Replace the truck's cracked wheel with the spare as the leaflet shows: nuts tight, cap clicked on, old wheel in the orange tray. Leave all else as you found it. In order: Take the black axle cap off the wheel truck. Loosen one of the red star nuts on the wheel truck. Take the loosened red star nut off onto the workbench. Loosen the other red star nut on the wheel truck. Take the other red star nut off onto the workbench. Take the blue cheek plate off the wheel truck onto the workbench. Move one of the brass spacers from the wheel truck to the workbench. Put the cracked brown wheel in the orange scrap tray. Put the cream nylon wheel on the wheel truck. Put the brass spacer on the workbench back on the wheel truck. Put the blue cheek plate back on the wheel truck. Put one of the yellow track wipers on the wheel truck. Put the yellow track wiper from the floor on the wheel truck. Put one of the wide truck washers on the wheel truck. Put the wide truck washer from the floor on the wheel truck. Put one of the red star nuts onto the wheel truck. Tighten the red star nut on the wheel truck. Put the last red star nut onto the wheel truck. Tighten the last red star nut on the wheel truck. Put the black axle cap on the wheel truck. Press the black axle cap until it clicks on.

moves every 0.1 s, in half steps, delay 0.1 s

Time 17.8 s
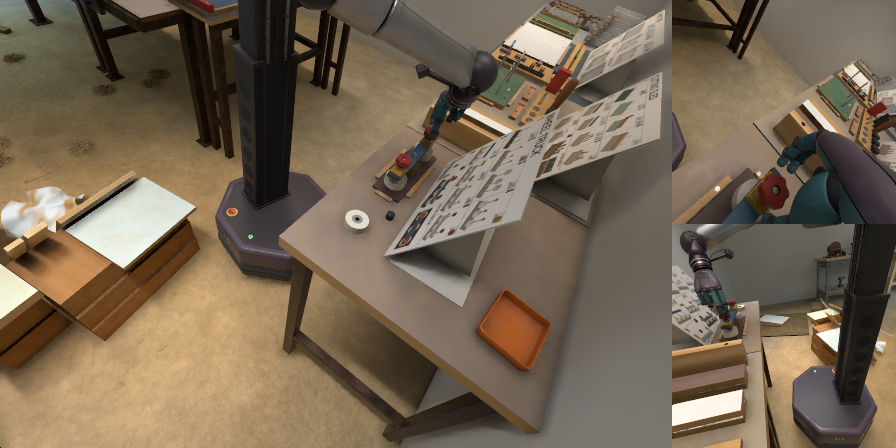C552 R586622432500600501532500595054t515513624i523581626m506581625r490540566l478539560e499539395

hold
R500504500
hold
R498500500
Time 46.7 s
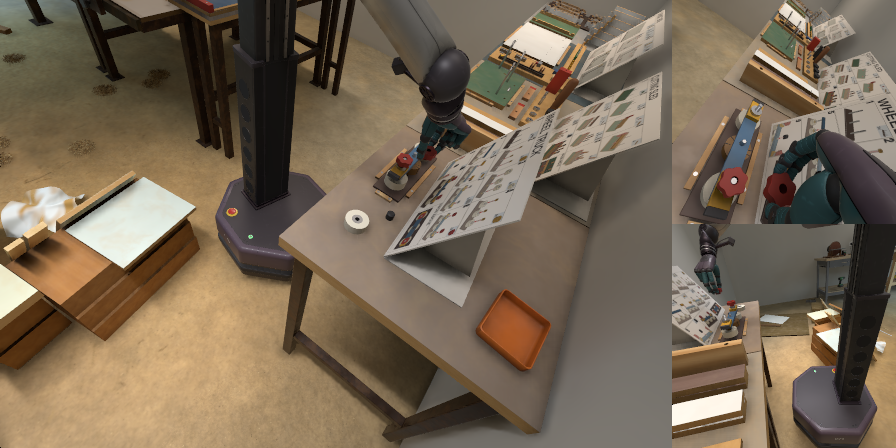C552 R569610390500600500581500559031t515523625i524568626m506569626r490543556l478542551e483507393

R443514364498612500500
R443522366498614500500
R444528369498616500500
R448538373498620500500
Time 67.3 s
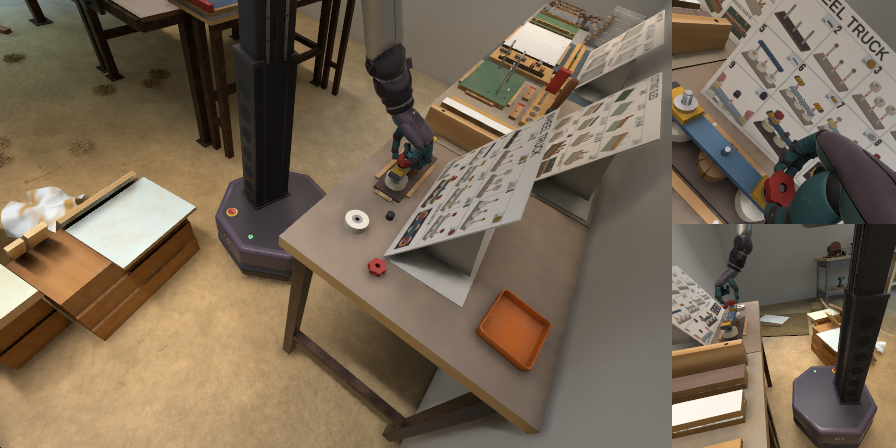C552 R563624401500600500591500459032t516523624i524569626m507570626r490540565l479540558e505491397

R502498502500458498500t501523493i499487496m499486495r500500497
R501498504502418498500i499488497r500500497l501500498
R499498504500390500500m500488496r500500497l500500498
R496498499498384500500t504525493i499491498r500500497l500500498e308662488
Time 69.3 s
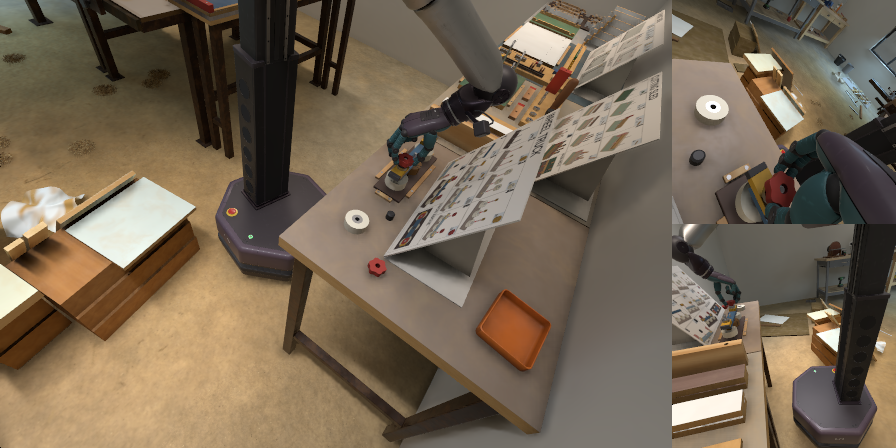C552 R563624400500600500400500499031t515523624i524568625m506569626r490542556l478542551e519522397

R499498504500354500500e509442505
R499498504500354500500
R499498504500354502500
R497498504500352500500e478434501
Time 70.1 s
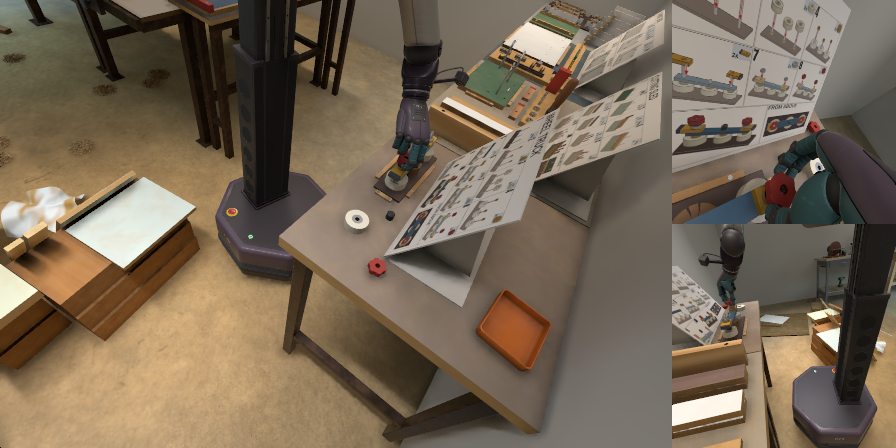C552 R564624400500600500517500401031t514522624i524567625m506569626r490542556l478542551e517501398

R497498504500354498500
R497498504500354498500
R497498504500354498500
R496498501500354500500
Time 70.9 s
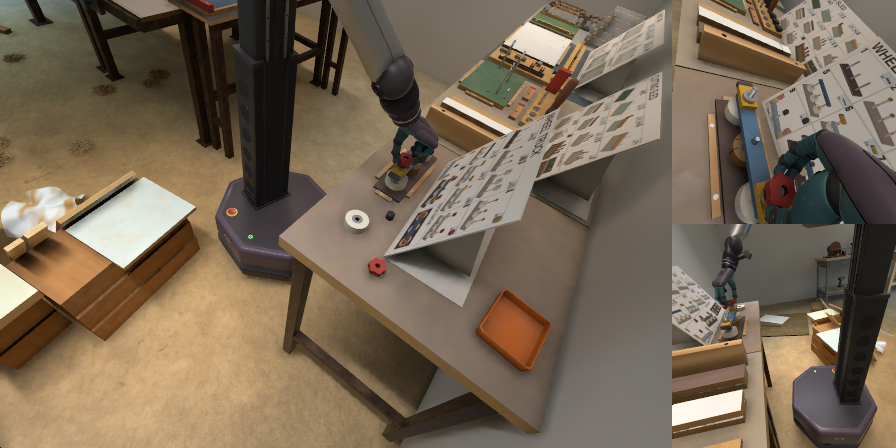C552 R563624401499600499595501532031t515522625i524567625m506568626r490543556l478542551e480506394

R498498498502356500500
R500498500502354500500t501524493i499489497m500489496
R500498500502354500500
R500498500502354500500
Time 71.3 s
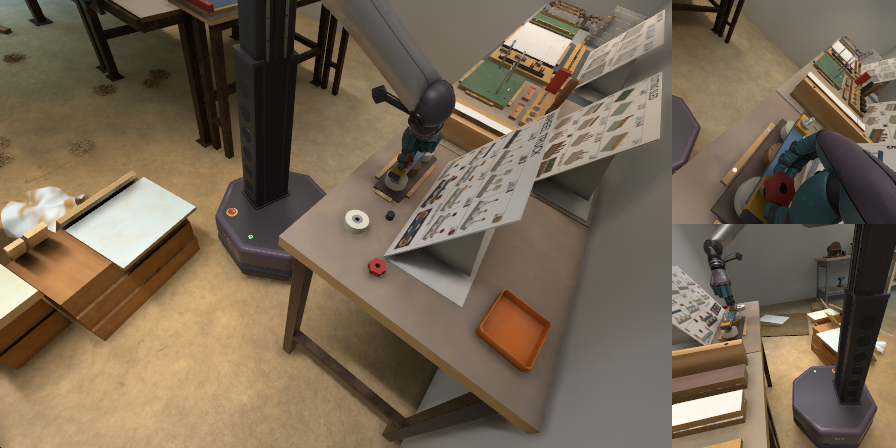C552 R563624401500600499538501592031t516523624i524568626m506569626r490543556l478542551e483521392

R500498500502354502500
R502498500500354502500e633504517
R502498502500354502500
R502498502500356502500
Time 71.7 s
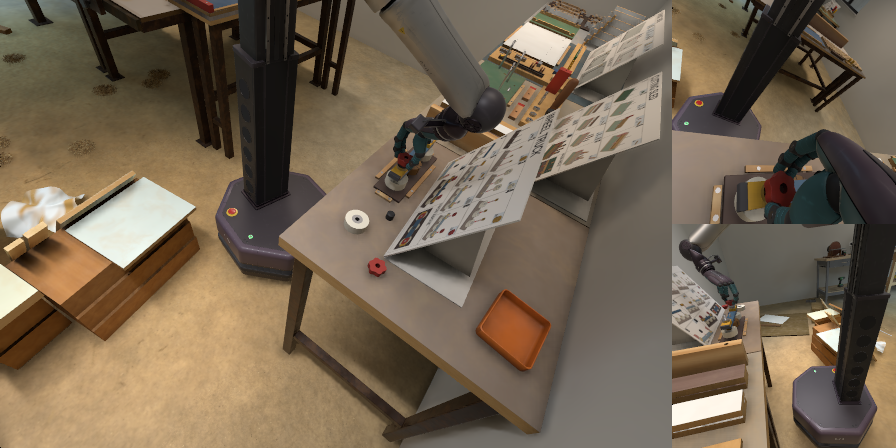C552 R563624400501600500455501589031t516523624i524568626m506569626r490543556l478542551e505523393

R502498502500370502500
R502498502500412502500e556482516
R502498502500456502500
Rt499524493
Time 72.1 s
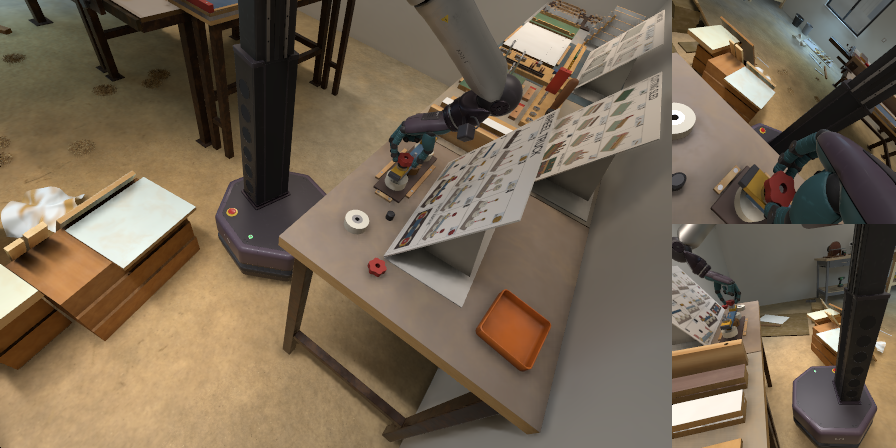C552 R563624400500600500409500541031t516523624i524568626m506569626r490543556l478542551e519519397

hold
hold
R499498504t500516496i498492498m500492497
R499496504500508500500t500504500i500498500m500498500
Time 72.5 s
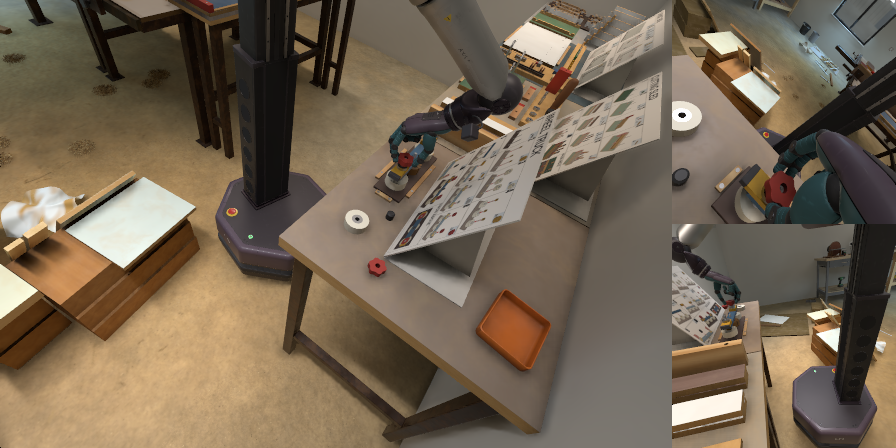C552 R563624400500600500407500538031t515523624i525568626m506569626r490543556l478542551e521519397

R499496504500548500500t501498500i500502500m500501500
R499496504500594500500t501497500i500504500m500503500e446524484
R500498502500630498500t500494499i500508499m500507499r500500501l500500501
R498500500500642498500t500492500i499511499m500510499r500498503l500499504
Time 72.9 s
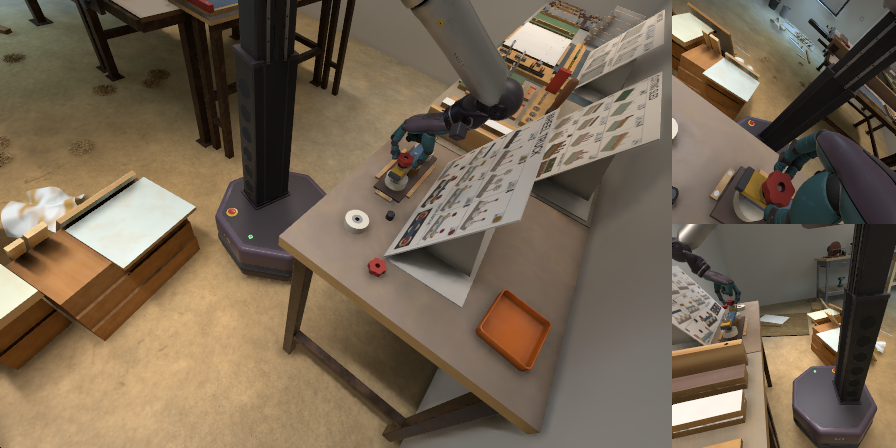C552 R563623401500600500424500565037t516520624i525572626m507572626r490543556l478542551e518520396

R498500500500646500500t500495500i499508500m500507500r500499503l500499503
R498498502500648500500t500498500i499503500m500502500r500498506l501498505e373504484
R498498502500648498500i500499500l501500503
R498498502500648498500r500500504l500501503
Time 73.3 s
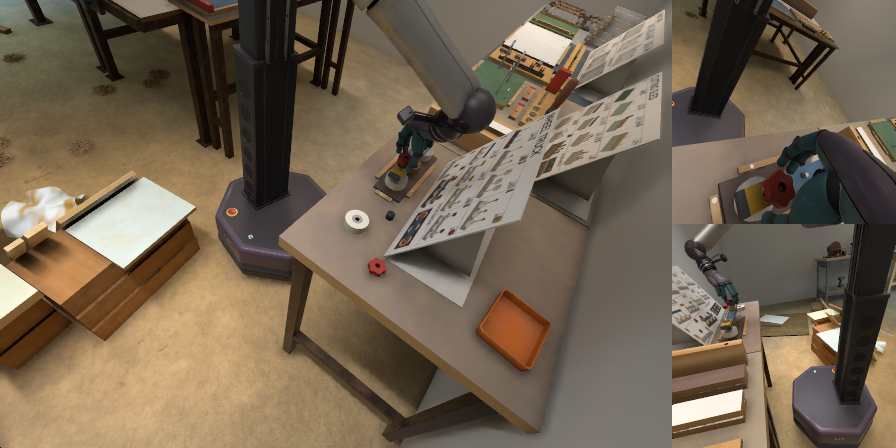C552 R563624400499600499500501600051t515514624i524581625m507580626r490541562l478540556e500523393

R498498502500648498500r500500502l500500502
R498498502500648498500r500500502
R498498502500646498500
R499498504501642496500r500500501l501500501
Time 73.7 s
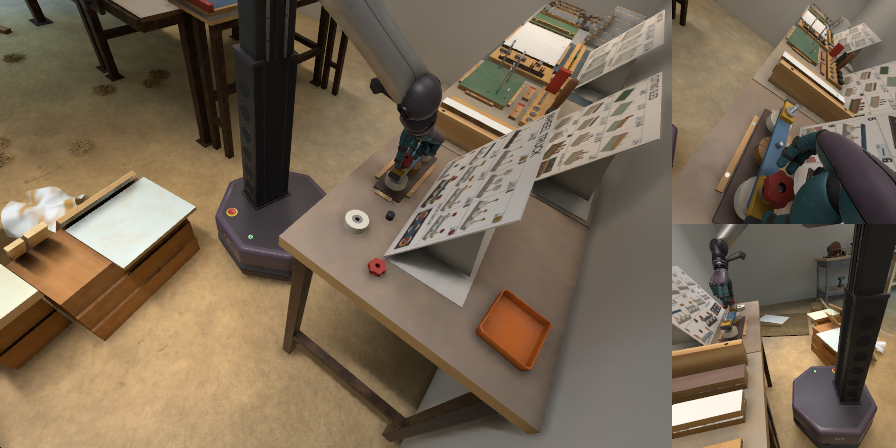C552 R563624400498600499576502565050t515514624i524580625m507579626r490541565l478540558e479518393

R499498506501640496500l501500501
R499498504500640498500
R498498500498642498500l500499501e661402521
R497498495498646500500e664436526
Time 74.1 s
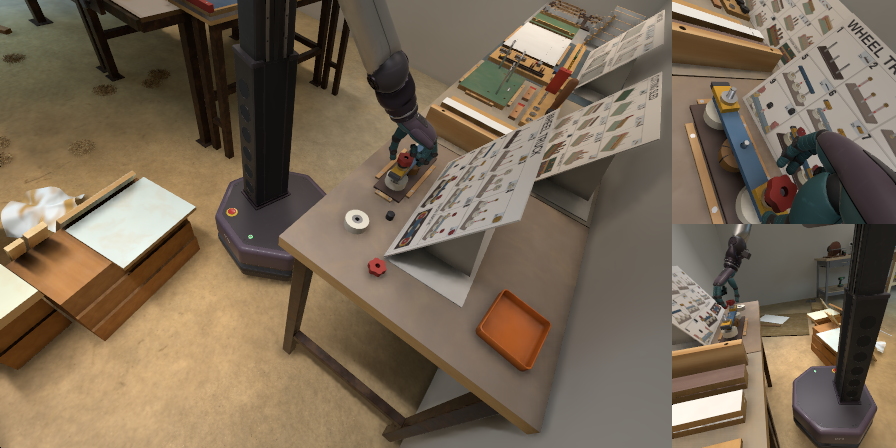C552 R564624401500600502599500488050t515514624i524580625m507579626r490541566l479540559e485501394

R493498495496648501500e650472528
R488498496497648504500e631498527
R488500500497646506500e616518525
R489500504499646506500e594534520
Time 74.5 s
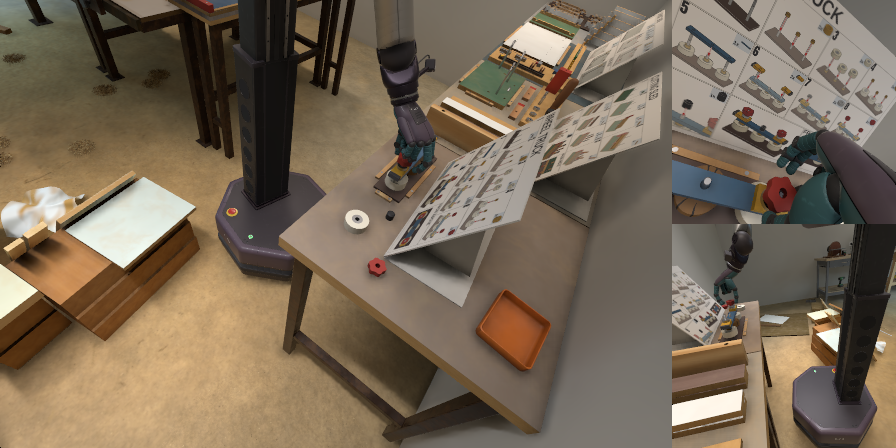C552 R564624400502600501555500417050t515514624i524580625m507579626r490541566l478539560e509494398

R493500505499646506500e579544515
R493500507499648504500
R495500505499648504500e544560504
R497500508501648504500
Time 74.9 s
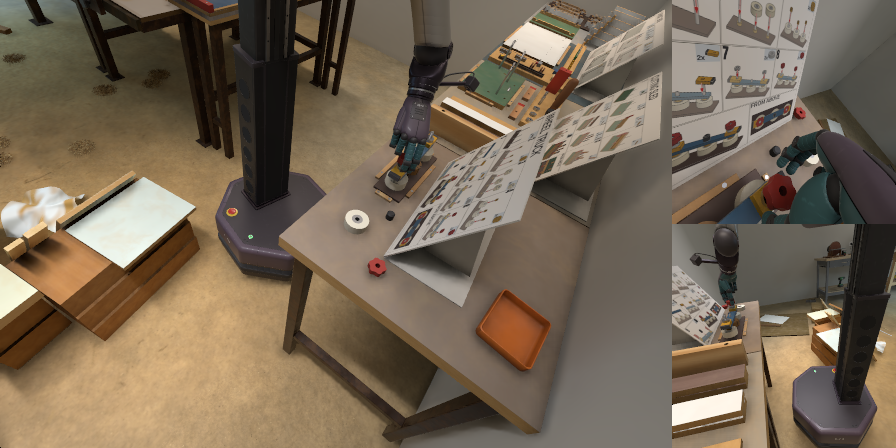C552 R563624400502600500472500404050t515514624i524580625m507579626r490541566l478539560e522500400

R497500506502646502500
R497500506502646502500
R497500504502646502500
R497500504502648500500e476566484
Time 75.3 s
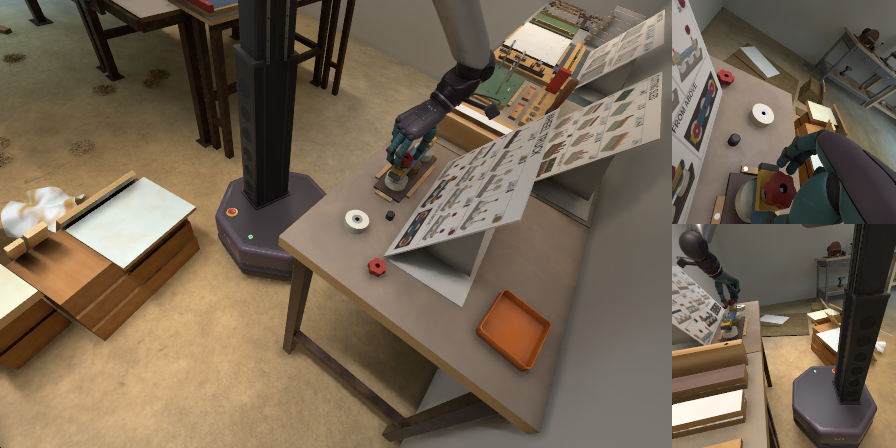C552 R563624400501600499409500459050t515514624i524580625m507579626r490541566l478539560e526510400

R499500504502648500500
R498498502502646500500
R498500502502646500500
R498498500500646500500
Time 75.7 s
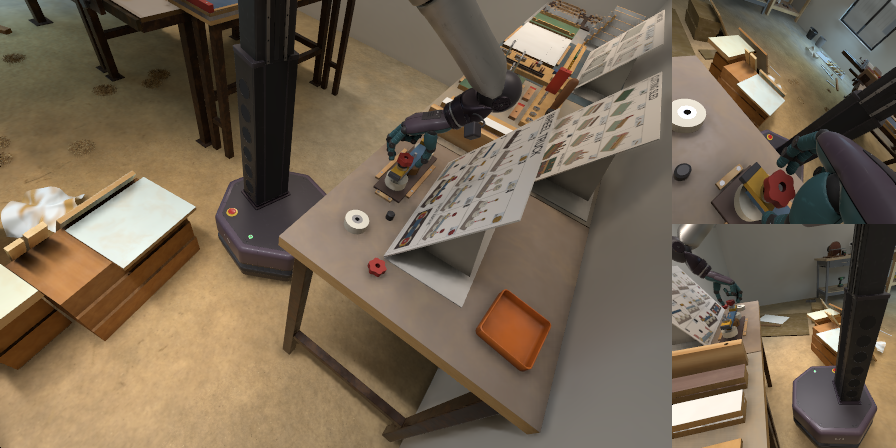C552 R563624400500600499410500543050t515514624i524580625m507579626r490541566l478539560e520520397

R498498500500646498500
R498498500500646498500
R498498500500646498500
R498498502502648498500
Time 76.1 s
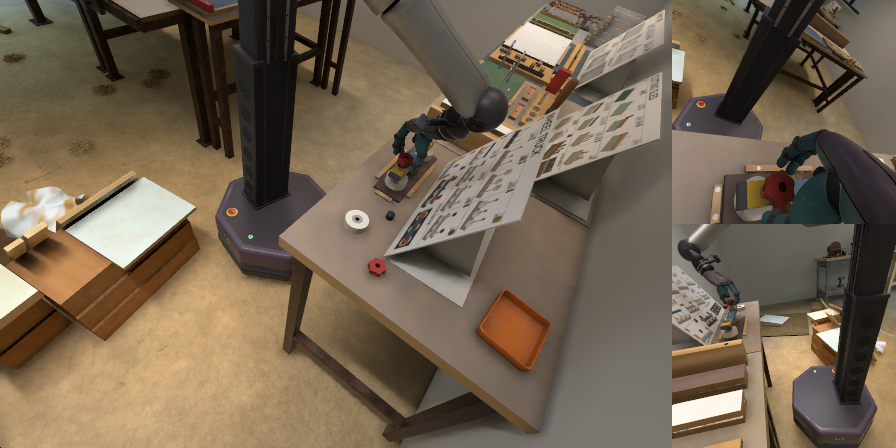C552 R563624400500600499474501597050t515514624i524580625m507579626r490541566l478539560e505524393

R498498502502648498500
R498498502500648498500
R498498502500646498500
R500498502498646498500
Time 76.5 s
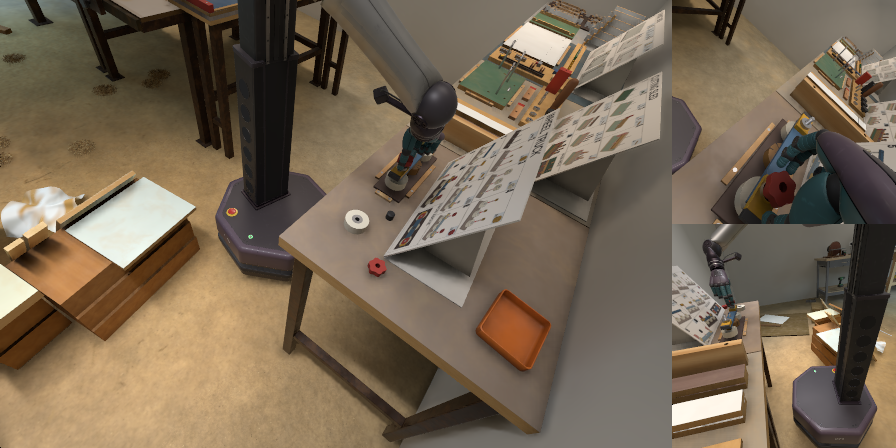C552 R563624400499600500557501582050t515514624i524580625m507579626r490541566l478539560e483523392

R499498504498644498500
R499500506498638498500
R497498504499608496500
R496496499499564496500
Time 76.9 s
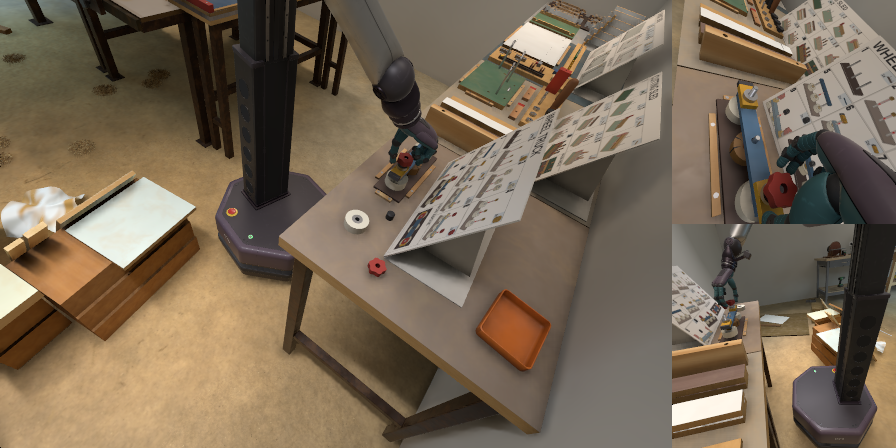C552 R563624401499600501599501514050t515514624i524580625m507579626r490541566l478539560e478508394

hold
R496498499498508500500
hold
hold
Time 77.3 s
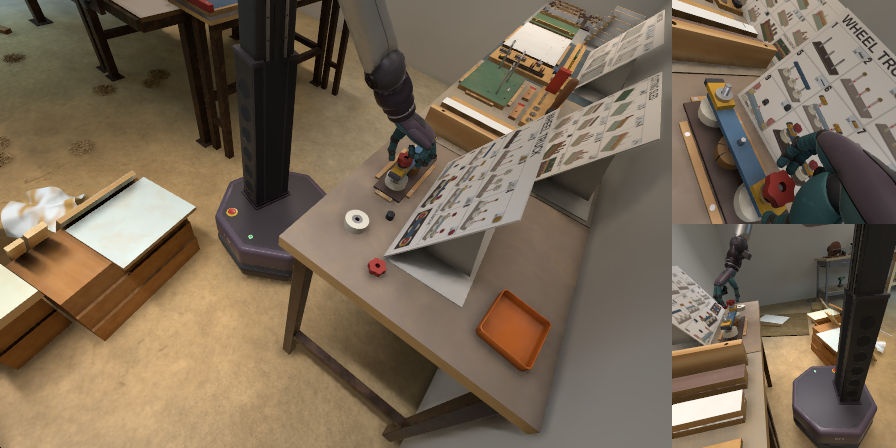C552 R563624400500600500600500494050t515514624i524580625m507579626r490541566l478539560e486500394

hold
R498496502t500507500i500493500m500492499
Rt500512500i500488500m500487499
R500496502t500512500i500488500m500488500
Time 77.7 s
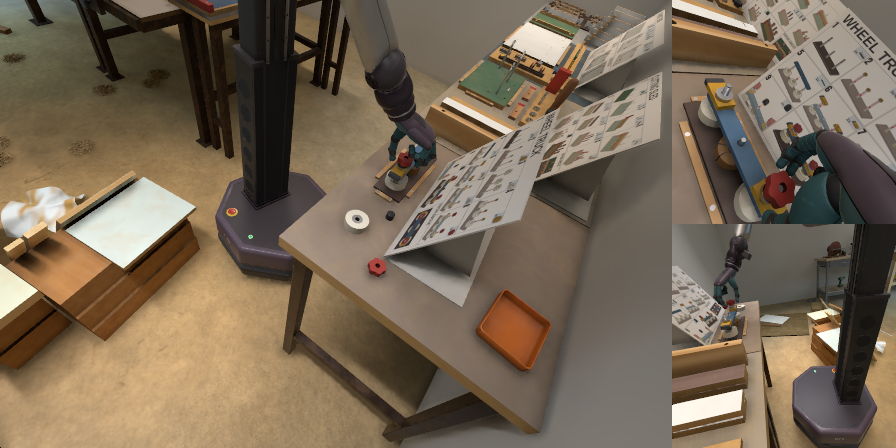C552 R563624400500600500600500494042t515518624i524576625m507575625r490541566l478539560e487499394

Rt500510500m500495500
Rt500503499i499499499m499498499
Rt501512497i499496499m499495498r500500498l501501498
Rt502520494i498491497m499490496r500500497
R500498502500492500500t502522494i499490498m500489496l501500497
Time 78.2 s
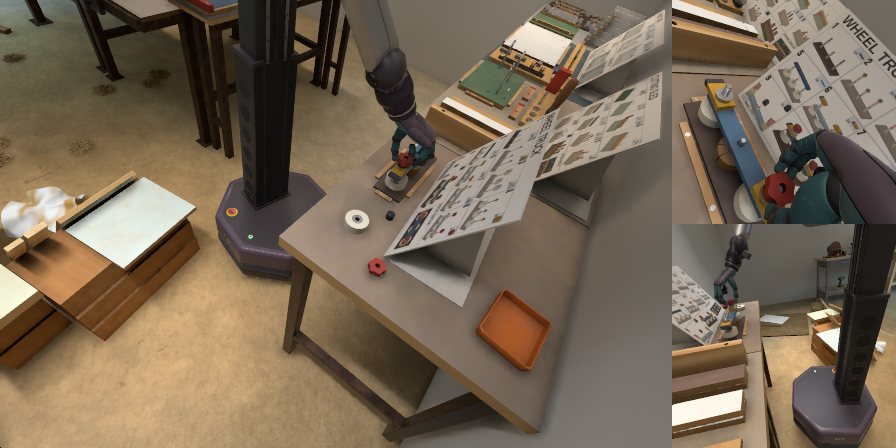C552 R563624400500600500600500494032t515523624i524570625m506570625r490541565l479539559e487499394

R501498504500460500500t502523494i499488497m500488496r500500497l501500497
R501498504500424500500r500500497e391610498
R500498502500394500500r500500497l500500498
R496498499500376500500t502524493i498491498r500500497l500500498
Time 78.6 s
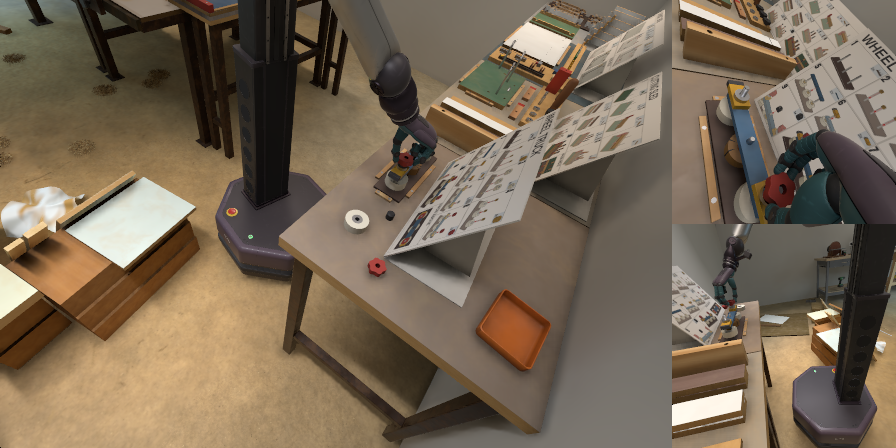C552 R563624401499600500598501521031t515522625i524567625m506568625r490540561l479540555e479505394

R498498500500364500500
R498498500502356498500t502524493r500501497l500501498
R500498502502352500500
R500498502502352500500
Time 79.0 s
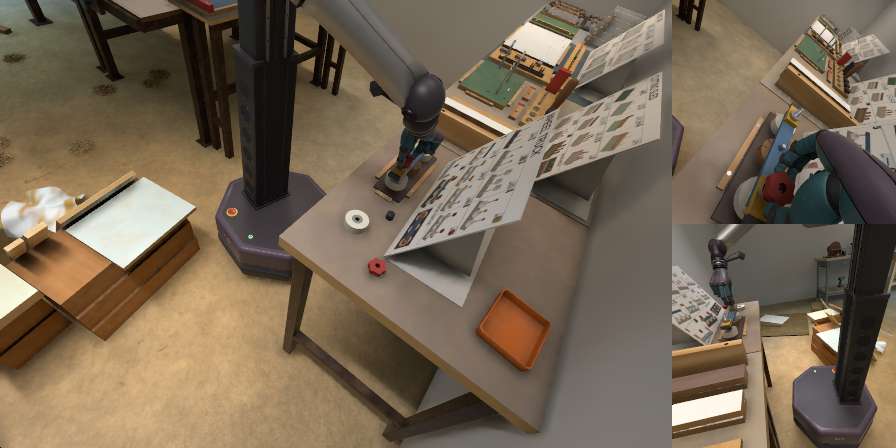C552 R563624400500600499554501584031t516523624i523569625m506569625r490541558l479540553e475527394

R500496502500352500500t500523493i499489497r500501499l500501498
R500496502500350500500e649484505
R500496502500350502500
R500496502500350502500r499501499
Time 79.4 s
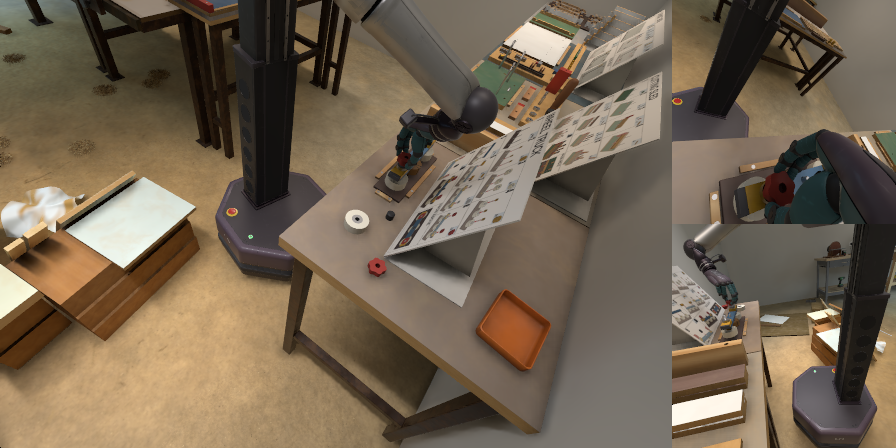C552 R563624400501600500470501596030t516523624i524569625m506569625r490542557l478541551e497529393

R500496502500352502500
R500496502500352502500
R500496502500350502500
R500496502498350502500
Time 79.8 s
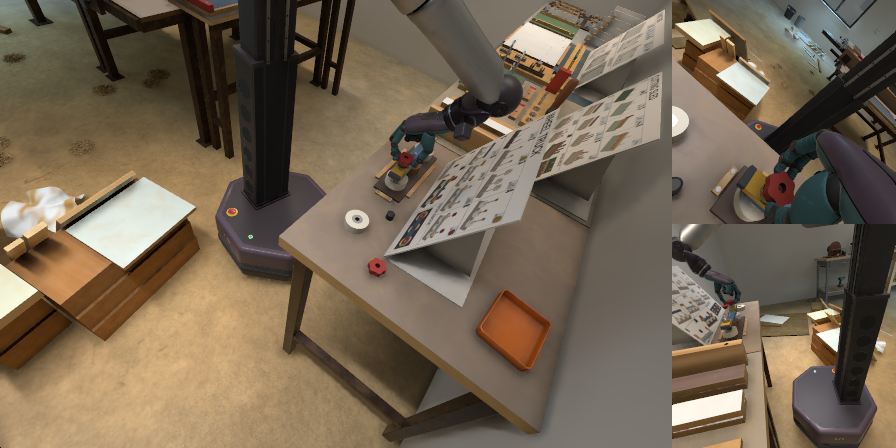C552 R563623400501600500408501539030t516523624i524569625m506569625r490543556l478541551e515523396

R500496502498350502500
R500496502498350502500
R500496502500350500500
R500494502500352500500e497436506
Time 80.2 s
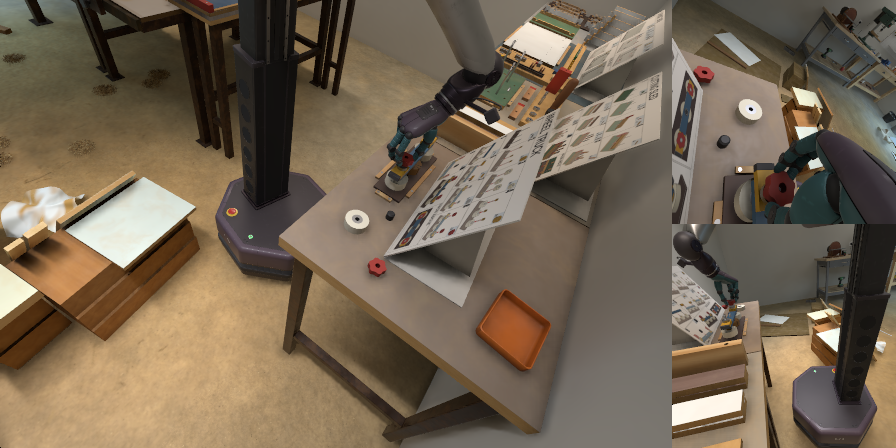C552 R563623400500600500411500454030t516524624i524569625m506569625r490543556l478541551e523514398

R500494502500352500500
R500494502500352500500e470438500
R498494502500352500500
R498494502500354500500
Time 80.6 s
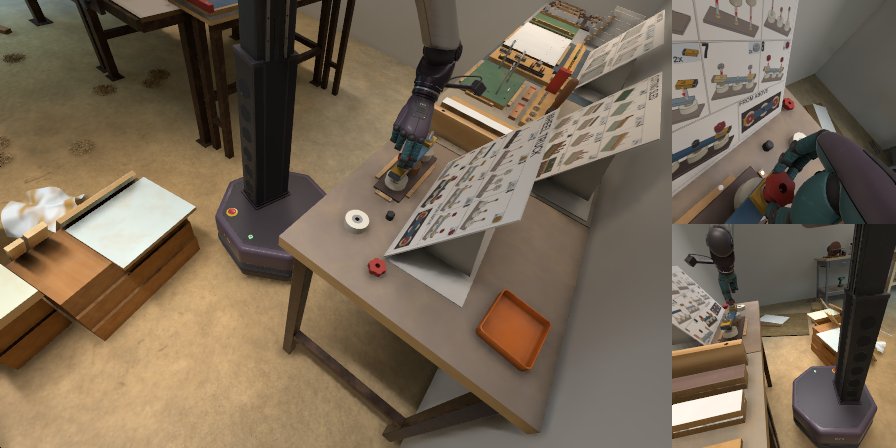C552 R563623400500600500478500402030t515523624i524569625m506569625r490543556l478541551e522503399

R500494502500354498500e430448492
R500494502500354498500
R500494502500352498500e389474482
R500494502500352498500
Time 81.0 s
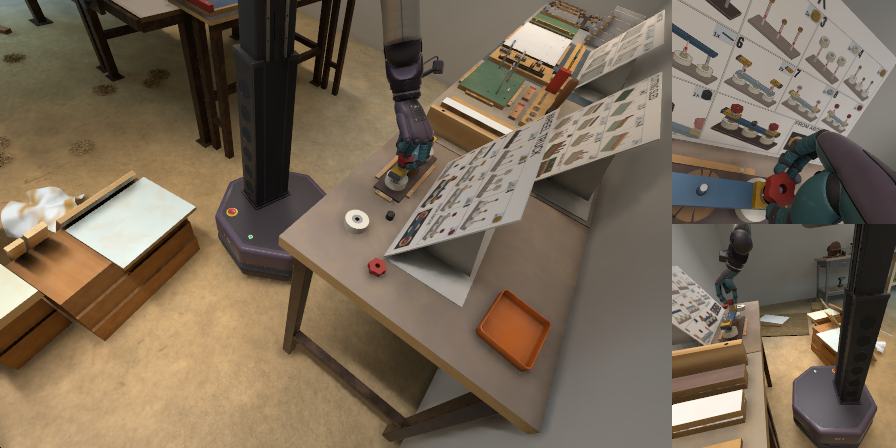C552 R563623400500600501560501420031t514523624i524568625m506569625r490543556l478541551e512494398

R499494504500352498500
R499494504500352498500
R498494502500352498500e349606484
R496494497498354498500
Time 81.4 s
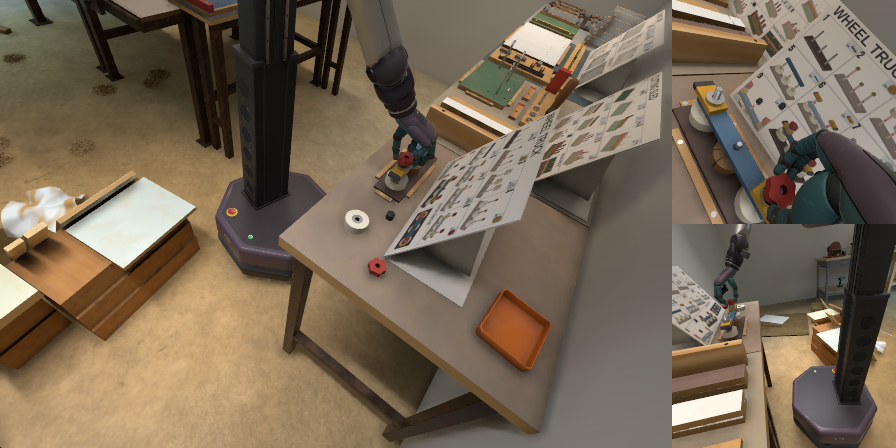C552 R563623401499600501600501496031t512522624i524567625m506569625r489543556l478541551e490497395

R496492497500354498500
R498492498500354498500
R498492498502354500500
R500494500502352500500
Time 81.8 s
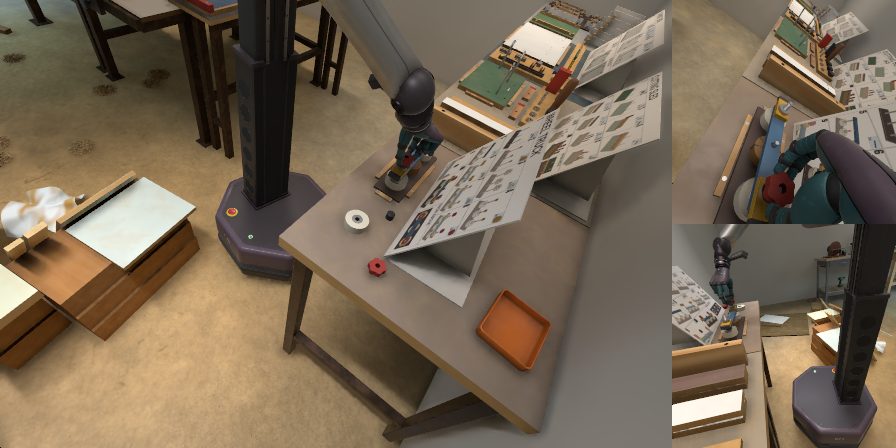C552 R563623401500600499568501573030t515523624i524568625m506569625r489543556l478541551e478515393

R500492500502352500500
R502492502502352500500
R502492502502354502500
R502492502500354502500
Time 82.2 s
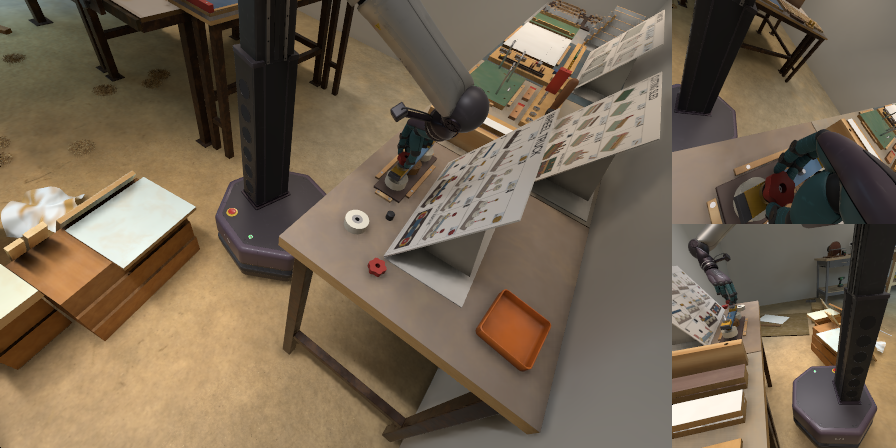C552 R563623400501600500487500599031t515523624i524569625m506569626r490543556l478541551e496522392

R502492502500376502500
R500498502500420502500
hold
Re500522500
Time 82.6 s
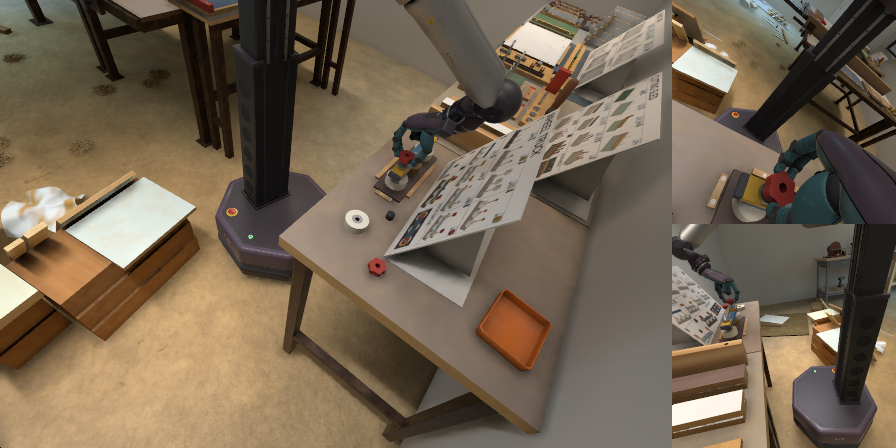C552 R563622400500600500430500571030t514524624i524568625m506569625r489543556l478541551e514519395

Rt503523494i498489497m500488495r500501500
hold
hold
R500498502
